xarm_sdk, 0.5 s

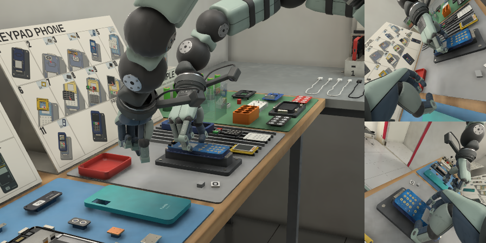R 458 62 31, -21 1 -98, 0 100 1, 27, tips 13 12 91, 13 66 91, 5 37 57, -8 34 51. L 494 212 53, 0 -1 -100, -71 71 0, 10, tips 14 -24 90, 15 -55 91, 5 -36 63, -8 -34 56. Base. Camera 62 909 354, 43 -86 -28, -90 -44 -2
right.set_servo_cartesian([457.6, 62.4, 31.0, 179.6, -12.4, -179.7])
right.set_gripper_position(283)
right.move_thumb(13.1, 12.0, 90.7)
right.move_index(13.1, 66.1, 91.2)
right.move_middle(5.1, 36.7, 57.4)
right.move_ring(-8.4, 34.5, 50.7)
left.set_servo_cartesian([493.5, 211.8, 53.4, -179.7, -0.5, -135.0])
left.set_gripper_position(103)
left.move_thumb(14.1, -23.5, 90.3)
left.move_index(14.6, -55.5, 91.5)
left.move_middle(5.1, -36.2, 62.6)
left.move_ring(-8.5, -33.8, 55.5)
base.move(0.0, 0.0, 0.0)

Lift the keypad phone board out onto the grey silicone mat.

right.set_servo_cartesian([457.4, 62.5, 44.7, 179.6, -12.4, -179.7])
right.set_gripper_position(249)
right.move_thumb(12.8, 14.3, 90.8)
right.move_index(13.0, 63.2, 90.5)
right.move_ring(-8.3, 34.2, 50.8)
left.set_servo_cartesian([493.8, 212.0, 53.2, -179.7, -0.5, -135.0])
left.set_gripper_position(100)
left.move_thumb(14.1, -23.7, 90.3)
left.move_index(14.7, -56.0, 91.5)
left.move_middle(5.1, -36.3, 62.7)
left.move_ring(-8.4, -33.8, 55.6)
